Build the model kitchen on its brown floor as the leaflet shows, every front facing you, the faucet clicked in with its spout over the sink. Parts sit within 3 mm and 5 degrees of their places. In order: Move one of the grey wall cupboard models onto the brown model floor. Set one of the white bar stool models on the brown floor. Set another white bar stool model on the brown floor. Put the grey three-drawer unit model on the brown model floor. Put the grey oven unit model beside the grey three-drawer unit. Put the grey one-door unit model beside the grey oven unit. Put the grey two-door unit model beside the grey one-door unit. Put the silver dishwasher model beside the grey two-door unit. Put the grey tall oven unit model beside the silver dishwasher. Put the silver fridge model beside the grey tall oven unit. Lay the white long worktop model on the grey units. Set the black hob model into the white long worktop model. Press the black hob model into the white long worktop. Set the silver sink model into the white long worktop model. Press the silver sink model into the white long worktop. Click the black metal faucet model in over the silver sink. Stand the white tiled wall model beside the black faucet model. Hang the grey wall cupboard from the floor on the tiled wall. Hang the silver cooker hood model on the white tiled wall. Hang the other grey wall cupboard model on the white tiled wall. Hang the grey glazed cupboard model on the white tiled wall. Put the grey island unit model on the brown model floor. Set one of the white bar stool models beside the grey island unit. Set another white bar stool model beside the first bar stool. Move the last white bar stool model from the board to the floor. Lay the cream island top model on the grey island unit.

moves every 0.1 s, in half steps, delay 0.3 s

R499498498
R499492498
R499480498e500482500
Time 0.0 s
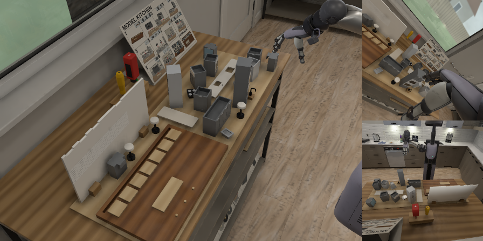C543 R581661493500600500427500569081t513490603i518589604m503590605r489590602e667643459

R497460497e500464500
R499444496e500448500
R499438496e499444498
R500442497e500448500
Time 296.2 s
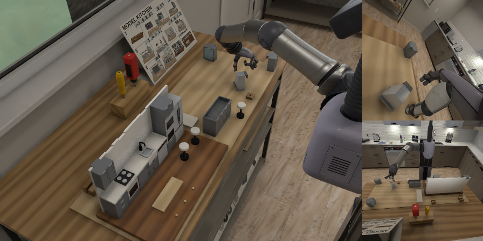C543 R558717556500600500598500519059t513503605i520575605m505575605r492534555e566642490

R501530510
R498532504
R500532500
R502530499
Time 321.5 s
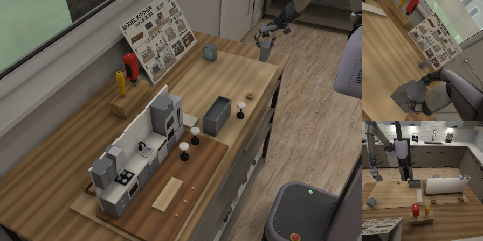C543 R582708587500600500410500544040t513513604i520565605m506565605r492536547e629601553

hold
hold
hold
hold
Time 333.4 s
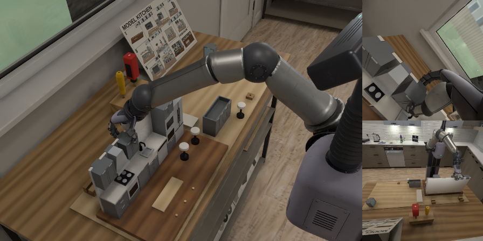C543 R451687432504600500413503549055t513506605i520573605m505573605r492534555e539614416

R576482611500564500500m500502500
R584496623500570500500e518482500
R586500626501572502500e512490505
R586500626501572502500
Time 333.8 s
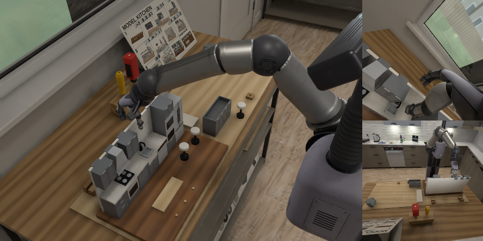C543 R458679442502600499425502566059t513503605i520575605m505575605r492534555e544609415

R586500626503574500500
R586498626503574500500
R585504625503572500500
R584518623502570499500
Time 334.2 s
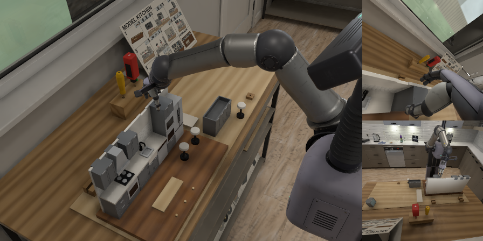C543 R473679465501600498460502591060t513503605i520575605m505575605r492534555e547606416

R583538619502568499500
R577560613503564497500e474554559
R571580602504560499500e473564565
R565596595504556499500e473578567
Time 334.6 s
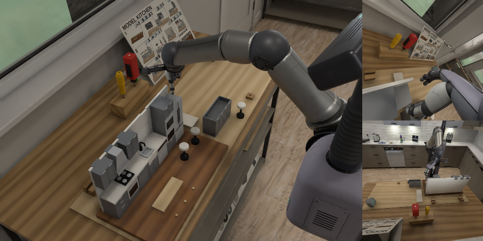C543 R488681487500600498502502600060t513503605i520575605m505575605r492534555e545609420

R558606584503550500500
R550610571503542500500
R542608556503534500500
R530590538503524500500
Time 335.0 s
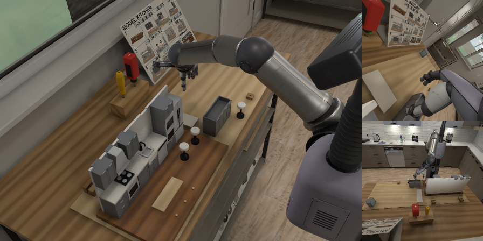C543 R500695505500600499538500593060t513503605i520575605m505575605r492534555e541620431

R519566523502514499500
R509536508
R504516499500502500500
hold
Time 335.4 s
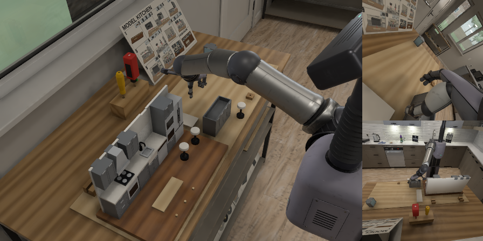C543 R506713515500600500555500583060t513503605i520575605m505575605r492534555e537635441

R500498497
hold
hold
hold
hold
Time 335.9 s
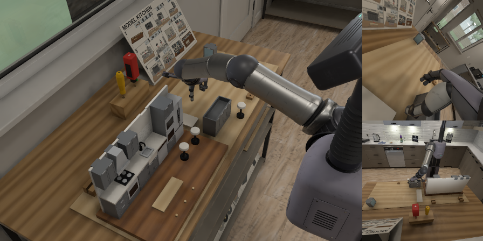C543 R507717516501600500557500582060t513503605i520575605m505575605r492534555e537640443

hold
R499496496
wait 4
B501495500
B504487500
B506476500
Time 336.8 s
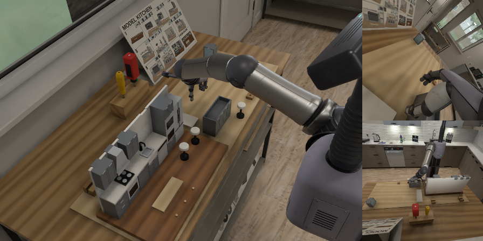C543 R507717516501600500557500582060t513503605i520575605m505575605r492534555e537640443

B509467499
B511458499
B514451499
B515444499
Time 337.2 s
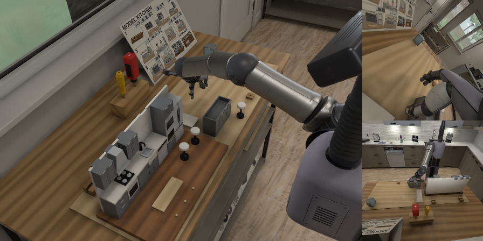C543 R508716520501600500557499582060t513503605i520575605m505575605r492534555e538640448

B516439499
B517434499
B518432499
B519430499
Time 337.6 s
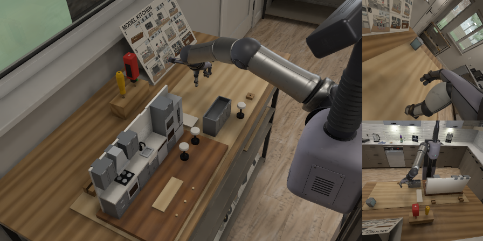C543 R513716540501600500557500582060t513503605i520575605m505575605r492534555e543640468

B519431499
B518432499
B517436499
B516440499
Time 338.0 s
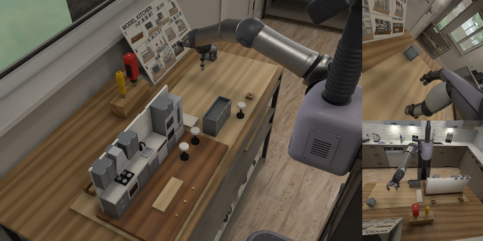C543 R521717569500600500557500582060t513503605i520575605m505575605r492534555e550640496

B515446499
B513453499
B510461500
B508470500
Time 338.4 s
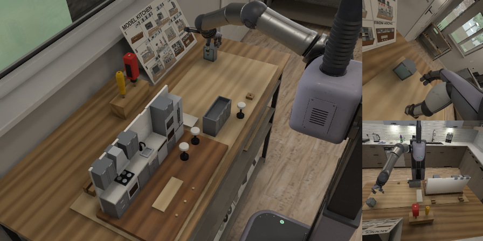C543 R528717597500600500557500582060t513503605i520575605m505575605r492534555e557640523

B506480500
B503490499
hold
hold
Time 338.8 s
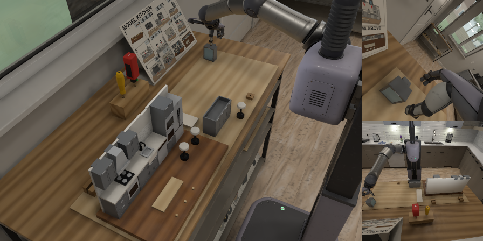C543 R532717614500600500557500582060t513503605i520575605m505575605r492534555e561639540

hold
hold
hold
hold
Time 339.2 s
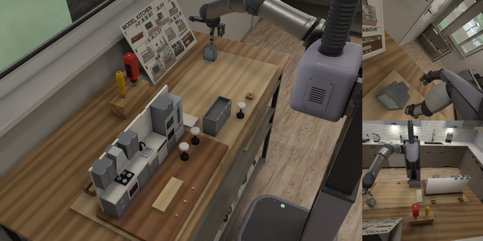C543 R533716616501600500557500582060t513503605i520575605m505575605r492534555e562639543

hold
hold
hold
hold
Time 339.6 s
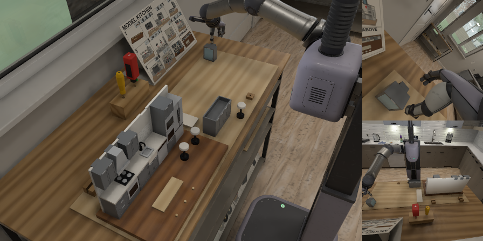C543 R533717617501600500558500582060t513503605i520575605m505575605r492534555e562640543

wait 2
R492504499
R483510501500498500500
R477516504
R477518504500498500500
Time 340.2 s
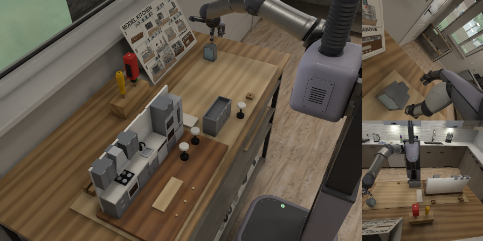C543 R532717617501600500557500582060t513503605i520575605m505575605r492534555e562640543

R479522503501498502500
R483524501
R490528501501498502500
R496530498
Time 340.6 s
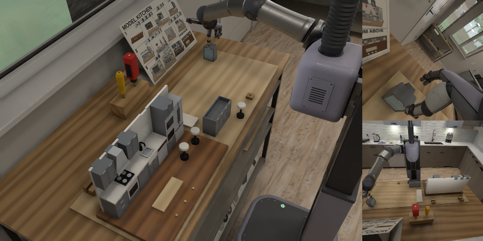C543 R528720618500600500557500582060t513503605i520575605m505575605r492534555e561647545

R499530498
R500526497
R500518497
hold
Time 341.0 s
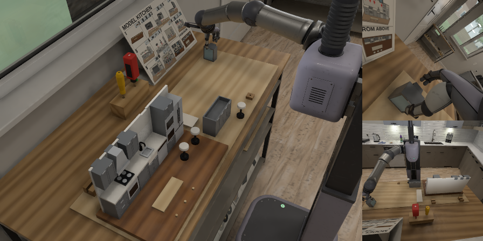C543 R527726618500600500556500583060t513503605i520575605m505575605r492534555e561652546

hold
Rt500504500i500495500m500496500
Rt500505500i500494500m500495500
Ri500494500m500495500
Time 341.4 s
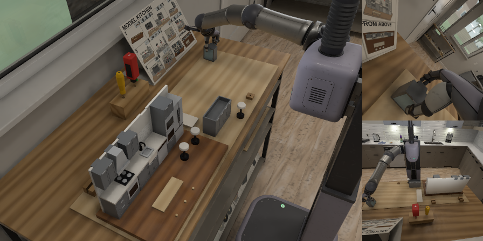C543 R527728618500600500556500583060t513503605i520575605m505575605r492534555e561654546

Rt500505500i500495500m500495500
Rt500504500i500495500m500495500
Rt499504500i500495500m500495500
Rt499504500i500495500m500495500
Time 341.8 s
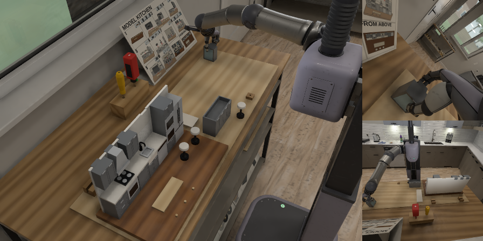C543 R527728618500600500556500583050t513507605i520569605m505571605r492534555e561654546

Rt500504500i500500501m500495500
Rt500501500i500499500m500499500
Rt500507499i499497499m500498499
Rt501512499i499493499m500495499r500500497
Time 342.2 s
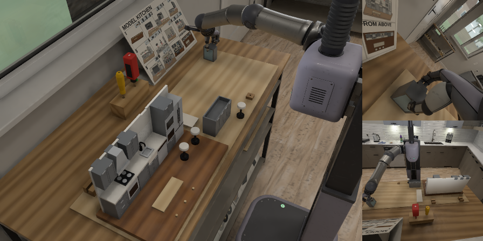C543 R527728618500600500556500583042t513510605i520565605m505565605r492534555e561654546

Rt501515498i499493499m500493498
hold
Rt501515498i500491499m500492498r500500498
Rr500500498
Rr500500498
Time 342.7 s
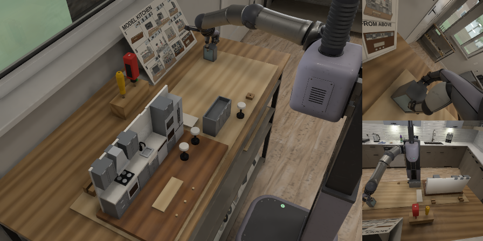C543 R527728618500600500556500583040t513512605i520565605m505565605r492534552e561654546

hold
Rr500500498
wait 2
R500486497r500501498
R500472497
R500462497
R503462497
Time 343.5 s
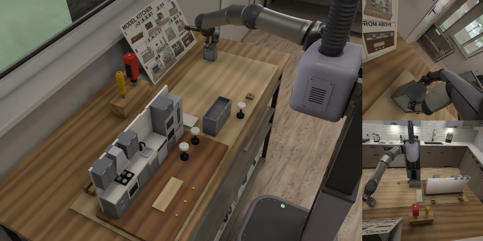C543 R527728618500600500556500583040t513512605i520564605m506564605r492534549e561654546

R503474497
R502484499
R500494497
hold
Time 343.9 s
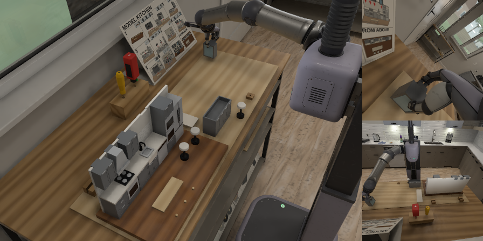C543 R527723618500600500556500583040t513512605i520564605m506564605r492535547e561651545

hold
B500501500
B499506500
B497517500
B495530501
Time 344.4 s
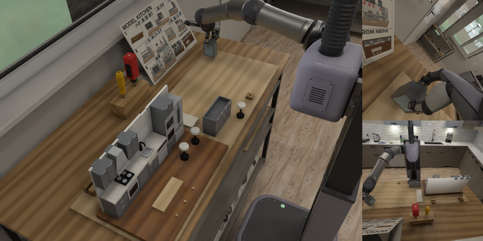C543 R527722618500600500556500583040t513512605i520564605m506564605r492535547e561649545

B493541501
B491551501
B489558501
B489564501
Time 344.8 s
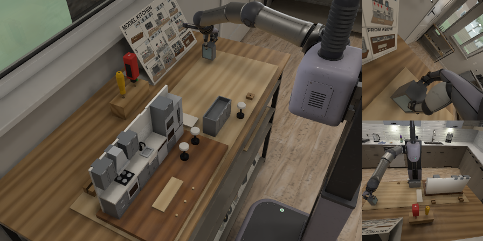C543 R524723610500600500556500583040t513512605i520564605m506564605r492535547e559649539

B489566501
B489566501
B488563502
B489559502
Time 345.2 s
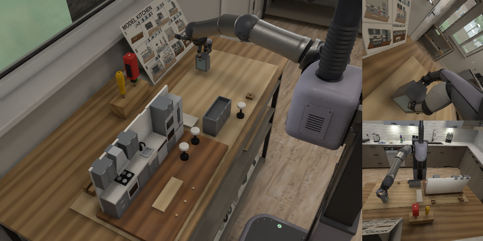C543 R515722586500600500556500583040t513512605i520564605m506564605r492535547e551649517

B491552501
B493542500
B495531500
B497519501
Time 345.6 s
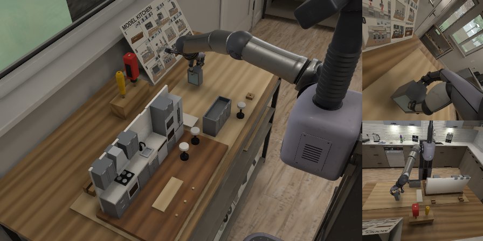C543 R505722558500600500555500583040t513512605i520564605m506564605r492535547e540650486

Rt502516498r500501500
hold
hold
hold
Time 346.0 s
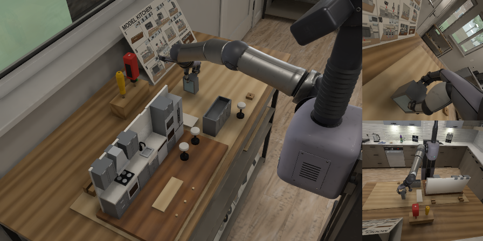C543 R502722549500600500555500584040t513512605i520564605m506564605r492535547e537650478

hold
R492478481500494500500
R481460469500484500500
R464432449500472500500
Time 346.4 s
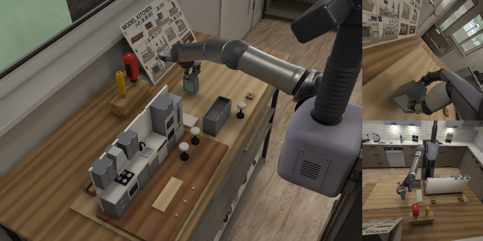C543 R502722550500600500555500584040t513512605i521564605m506564605r492536547e537650477

R453412430500464500500
R443394415500456500500
R439384407498452501500
R440380404498450501500
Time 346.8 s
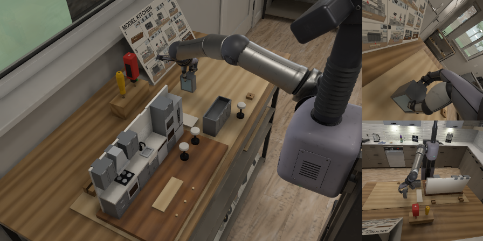C543 R498715545500600500546500589040t513512605i521564605m506564605r492536547e536643474

R441380403497450500500
R444380400499450498500
R449380399499450498500
R452380397500448500500e545432457
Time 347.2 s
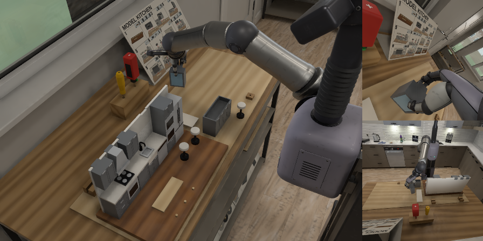C543 R488696529499600500519500598040t513512605i521564605m506564605r492536547e537625462

R455384394498448501500e548438464
R454406381498442501500e547446465
R455434367498438501500e543456464
R459464353499432498500
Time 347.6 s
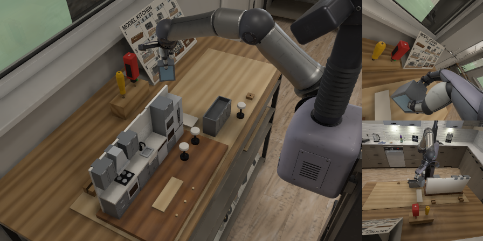C543 R478675512500600499488501599040t513512605i521564605m506564605r492536547e543612452

R463484345499428498500
R469494346499428498500
R475498350498432501500
R483500372498444501500
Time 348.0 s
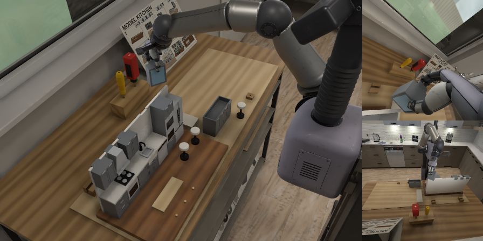C543 R471665489501600499452501588040t513512605i521564605m506564605r492536547e551603445

R488502397497454500500
R492510426497468500500
R494520447497476500500
R497530466500486500500
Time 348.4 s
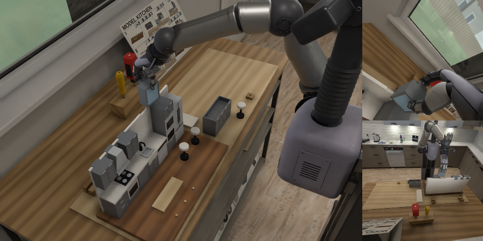C543 R467665464501600500422501563040t514512605i521564605m506564605r492536547e556599440

R499538477500490500500
R500542487
R500544494
R500546497
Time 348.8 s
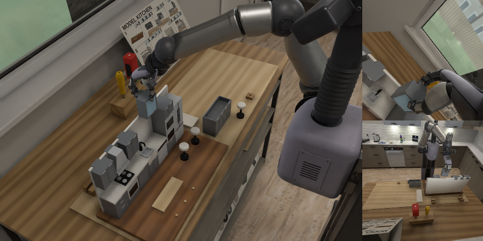C543 R465669455502600500414502551040t514512605i521564605m506564605r492536547e556599439

R502544499t500515498m499493499
R502530499
hold
hold
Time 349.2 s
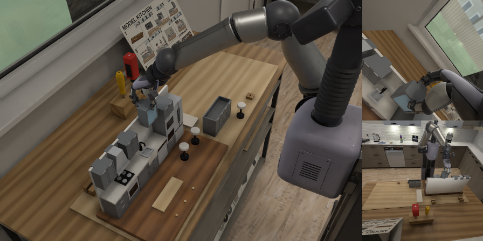C543 R465677454502600499413502550040t514512605i521564605m506564605r492536547e554601438

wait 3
R500498500
R500500500
hold
hold
R502498499
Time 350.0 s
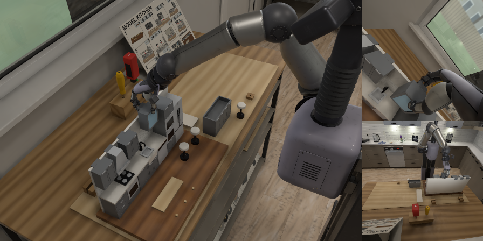C543 R465680454502600499413502550040t513512605i520564605m505564606r492536547e552602437

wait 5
R500504506497500497500
R499510514498500494500
R497514518498498494500
R496514517498498494500
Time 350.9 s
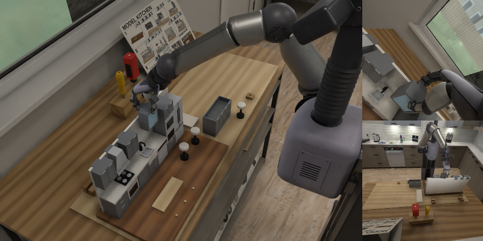C543 R465680455502600499413502550040t513512605i520564605m505564606r492536547e552602437

R496510511
R498508504
R500510500
R502510499
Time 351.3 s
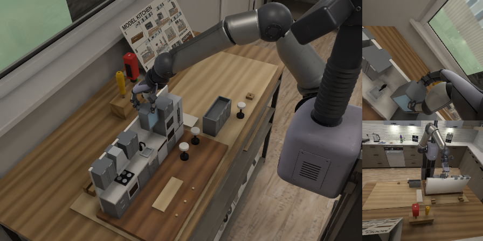C543 R465682458505600497413506549040t513512605i520564605m505564606r492536547e550603441

R503512497501500502500
R504512499503500503500
R505512496504500505500
R504510499504500505500
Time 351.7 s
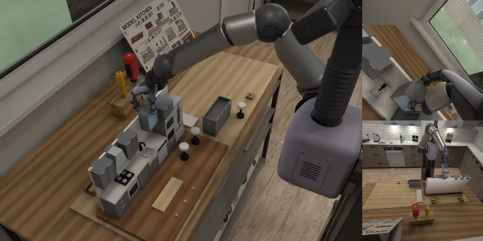C543 R465685458505600497413506549040t513512605i520564605m505564606r492536547e549604442

R504508499
R504506502
R503504500
R502504499
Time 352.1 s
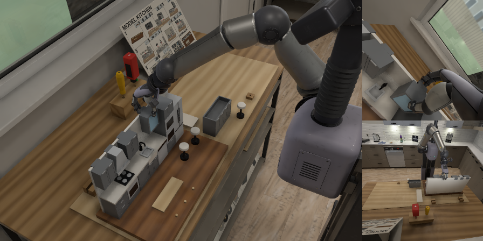C543 R465687458503600499413503549040t513512605i520564605m505564606r492536547e549604440

R502506499
hold
R502502499
hold
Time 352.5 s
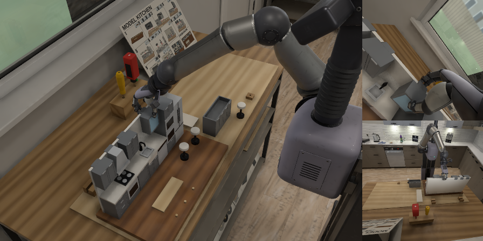C543 R465688458503600499413503549040t513512605i520564605m505564606r492536547e549605439

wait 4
Rt500508499i499496499m500497499
Rt500499500i500499500m500499500
Rt500498500i500502500m500501500
Rt500497500i500503500m500503500
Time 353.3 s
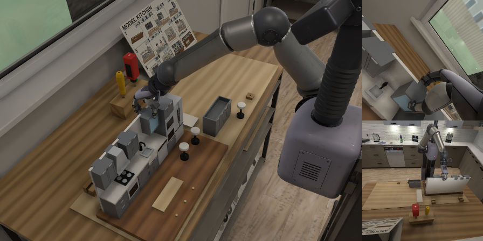C543 R465688458503600499413503549040t513512605i520564605m505564606r492536547e548605439

Rt500497500i500504500m500504500
Rt500494500i500508500m500508500r500499502
Rt500497500i500506500m500506500r500499504
Rr500499504
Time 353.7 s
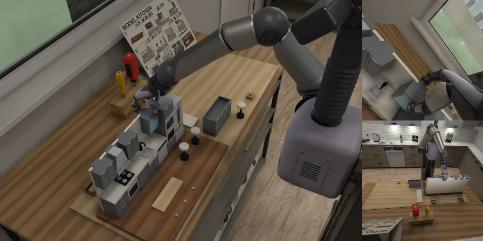C543 R465688458503600499413503549045t513509605i520567605m505567606r492536547e548605439

Rr500499505
Rr500499504
Rr500499504
hold
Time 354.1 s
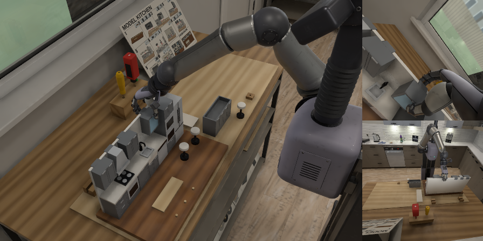C543 R465688458503600499413503549055t513505605i520573605m505573606r492535551e548605439

hold
R500478500
R503458500501498502500e521484519
R514444507501482502500e539474549
R526450515498462501500t500495500i500505500m500505500e552474582
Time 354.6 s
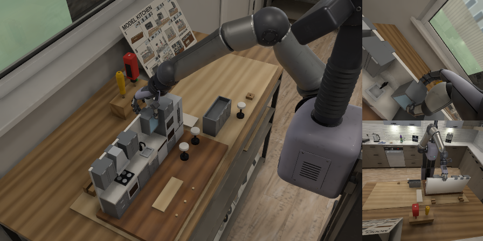C543 R465688458503600499413503549055t513505605i520573605m505573606r492534555e548605439

R539466524498444501500t500493500i500507500m500507500e560484614
R544484531498432501500
R548496532500428500500
R548500532500426500500
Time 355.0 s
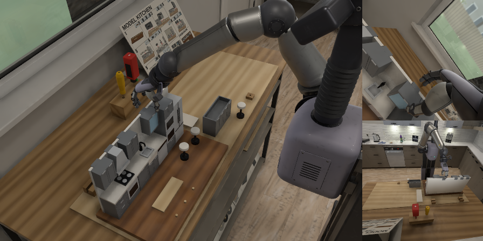C543 R467681459503600500409502541057t513504605i520574605m505574606r492534556e554601446

R548500532501426502500
R548498532500426503500
R548498532498426501500
R548498532500426500500
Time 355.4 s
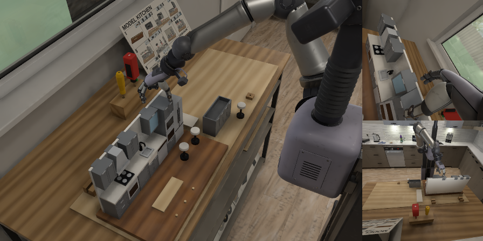C543 R475679465502600501400502501069t513498605i520580605m505580606r492534556e565604470

R548500532500426500500
R549500529500426500500
R549500529500426500500
R548498532500426500500
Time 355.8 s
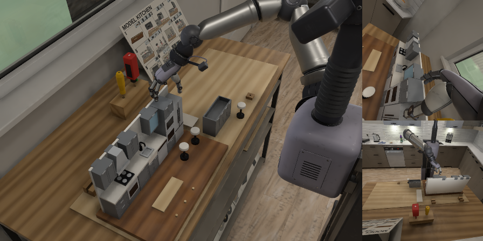C543 R484679471501600501410501457069t513498605i520580605m505580606r492534556e575618491

R548500532500426500500
R547506531500426500500
R549520529499424498500
R549536529499424498500
